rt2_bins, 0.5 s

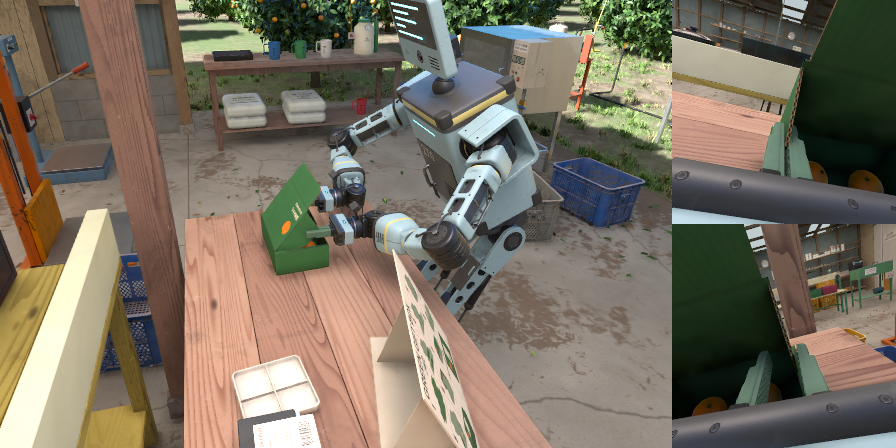R 575 -63 126, 100 -4 1, -4 -100 -2, 30. L 573 161 127, 100 2 1, 2 -100 1, 2. Base. Camera 811 1361 835, -22 -85 -48, -97 25 0

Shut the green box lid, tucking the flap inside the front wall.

0 102 107 173 126 144 141 213 128 128 128 128 128 128 248 128 128 128
